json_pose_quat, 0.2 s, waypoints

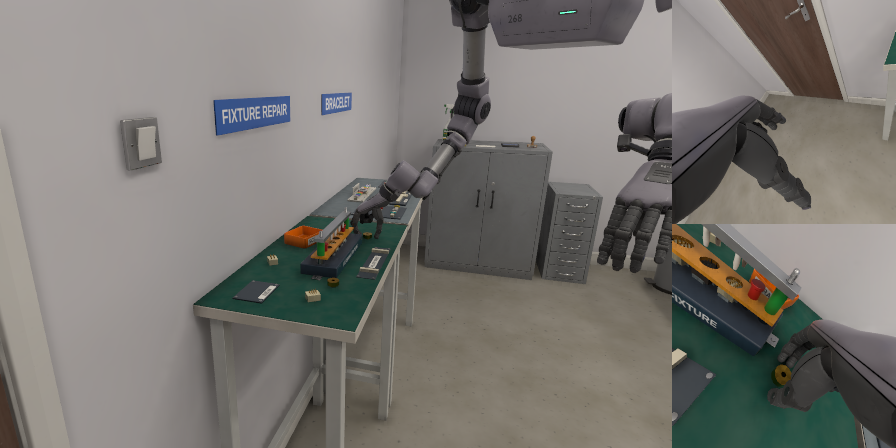R 199 -425 17, 0 0 -100, 58 -82 0, 41, tips 15 18 125, 23 75 125, 5 75 125, -11 41 64, -27 38 59. L 381 348 240, 0 0 -100, -100 0 0, 96, tips 15 12 123, 26 -105 124, 5 -106 125, -16 -106 122, -40 -102 103. Base. Camera 1115 560 476, -59 -75 -30, -78 62 1
{"right": {"position": [0.199, -0.425, 0.017], "rotation": [0.002, -0.953, -0.302, 0.001], "gripper": 0.041, "thumb": [0.015, 0.018, 0.125], "index": [0.023, 0.075, 0.125], "middle": [0.005, 0.075, 0.125], "ring": [-0.011, 0.041, 0.064], "little": [-0.027, 0.038, 0.059]}, "left": {"position": [0.381, 0.348, 0.240], "rotation": [0.000, -0.707, 0.707, 0.000], "gripper": 0.096, "thumb": [0.015, 0.012, 0.123], "index": [0.026, -0.105, 0.124], "middle": [0.005, -0.106, 0.125], "ring": [-0.016, -0.106, 0.122], "little": [-0.040, -0.102, 0.103]}, "base": [0.000, 0.000, 0.000]}

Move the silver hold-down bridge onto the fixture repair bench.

{"right": {"gripper": 0.042, "middle": [0.005, 0.076, 0.125], "ring": [-0.012, 0.040, 0.066]}}
